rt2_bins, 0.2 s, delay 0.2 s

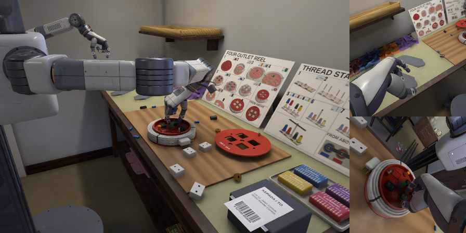R 514 -251 853, 2 20 -98, -99 10 0, 15, tips 15 25 125, 16 68 125, 6 43 70, -10 41 61, -22 40 55. L 422 360 1030, -10 -36 -93, -97 23 2, 27, tips 15 -14 124, 21 -77 125, 6 -34 76, -9 -32 67, -20 -34 61. Base. Camera 69 -959 1225, 49 78 -39, 85 -53 0

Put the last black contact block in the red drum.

0 129 150 140 124 126 112 214 128 128 128 128 128 128 128 128 129 128 128 129 128 128 129 128 128 128 128 128 128 184 128 128 128 128 128 128 128 128 128 128 128 128 128 128 128 128 128 128
